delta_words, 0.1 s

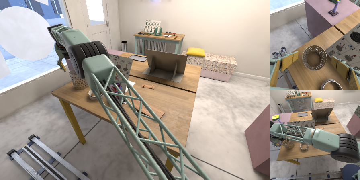R -509 457 931, -12 91 40, 96 0 29, 151. Base. Camera 651, 0 59 81, 100 0 0

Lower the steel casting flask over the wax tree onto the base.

R left 1 down 23 away 3 B500500500
